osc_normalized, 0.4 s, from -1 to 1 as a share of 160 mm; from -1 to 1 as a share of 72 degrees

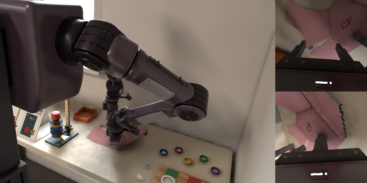R 404 -84 16, 50 26 -83, -74 -37 -56, 0. L 477 15 46, -9 3 -100, -73 -69 5, 90. Base. Camera -349 -552 641, 83 42 -38, 48 -87 9

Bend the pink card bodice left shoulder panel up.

[-0.042, -0.127, -0.001, 0.000, 0.000, 0.000, 0.99, -0.004, 0.002, -0.025, 0.000, 0.000, 0.000, -0.63, 0.000, 0.000, -0.001]
